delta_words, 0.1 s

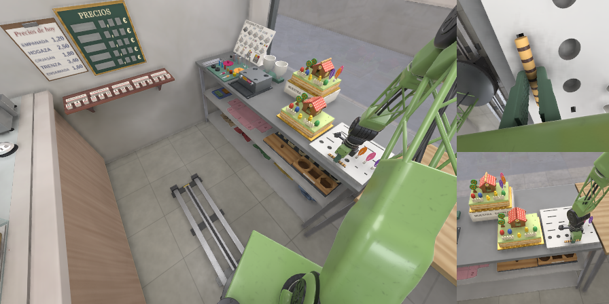R 593 762 535, 0 100 0, 82 0 57, 13. Camera 760, 0 79 62, 100 0 0

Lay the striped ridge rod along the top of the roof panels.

R up 6 close 2
